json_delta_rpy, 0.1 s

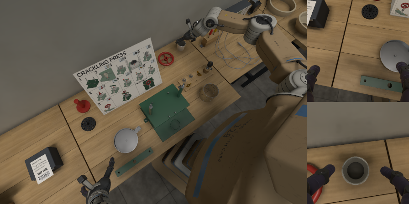R 555 -532 85, 44 -23 -87, -46 -89 0, 78, tips 0 -47 146, 0 47 147. L 392 361 203, 50 -5 -87, -10 -100 0, 126, tips 0 75 146, 0 -74 147. Base. Camera 274 164 855, 20 -27 -94, -78 -62 1

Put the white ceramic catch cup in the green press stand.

{"right": {"position": {"x": 0.9, "y": 1.6, "z": -5.9}}}
